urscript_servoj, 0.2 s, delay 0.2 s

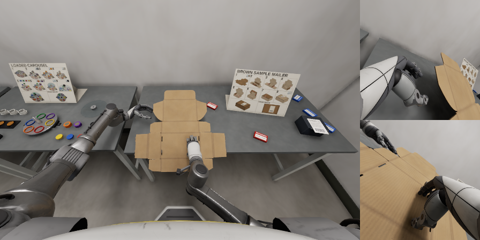R joints -3 16 -53 103 -53 -55 74, 491 -57 28, 48 1 -88, 88 2 48, 73, tips 12 9 134, 25 96 136, 7 101 135, -11 101 131. L joints 33 32 -22 58 116 -46 -7, 727 203 82, -5 -94 -33, -100 5 0, 56, tips 13 -16 134, 25 -86 135, 6 -91 135, -11 -87 131. Torso joints 827. Base. Head 0 50. Camera 129 2 722, 64 0 -77, 0 -100 0
servoj([-0.0461, 0.2804, -0.9206, 1.7941, -0.9302, -0.9580, 1.2856]) # right
rq_move(76) # right
set_thumb([0.012, 0.009, 0.134]) # right
set_index([0.025, 0.096, 0.136]) # right
set_middle([0.007, 0.101, 0.135]) # right
set_ring([-0.011, 0.101, 0.131]) # right
servoj([0.5713, 0.5662, -0.3805, 1.0154, 2.0259, -0.8056, -0.1143]) # left
rq_move(117) # left
set_thumb([0.013, -0.016, 0.134]) # left
set_index([0.025, -0.086, 0.135]) # left
set_middle([0.006, -0.091, 0.135]) # left
set_ring([-0.011, -0.087, 0.131]) # left
set_torso([0.827])
set_base([0.000, 0.000, 0.0000])
set_head([0.0005, 0.8717])

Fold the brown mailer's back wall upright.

servoj([-0.0511, 0.2823, -0.9165, 1.7655, -0.9816, -0.9268, 1.3373]) # right
rq_move(59) # right
set_thumb([0.011, 0.005, 0.134]) # right
set_index([0.025, 0.098, 0.136]) # right
servoj([0.6140, 0.4595, -0.3778, 0.9473, 2.0100, -0.8260, -0.1504]) # left
rq_move(125) # left
set_index([0.025, -0.085, 0.135]) # left
set_middle([0.006, -0.085, 0.135]) # left
set_base([0.000, 0.000, 0.0003])
